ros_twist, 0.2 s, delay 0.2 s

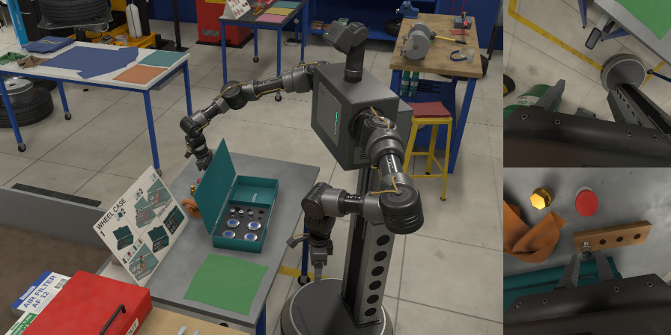R 524 -374 925, -31 14 -94, -42 -91 0, 30. L 330 450 1072, 0 0 -100, -26 -97 0, 79. Base. Camera 773 1465 2168, -19 -82 -54, -97 24 -2

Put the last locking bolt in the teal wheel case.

right_twist: {linear: {x: -0.014, y: 0.017, z: -0.046}, angular: {x: 0.00, y: 0.00, z: 0.00}}
right_gripper: {position: 0.030}
left_twist: {linear: {x: 0.000, y: 0.000, z: 0.000}, angular: {x: 0.00, y: 0.00, z: 0.00}}
left_gripper: {position: 0.079}
cmd_vel: {linear: {x: 0.000, y: 0.000}, angular: {z: 0.00}}
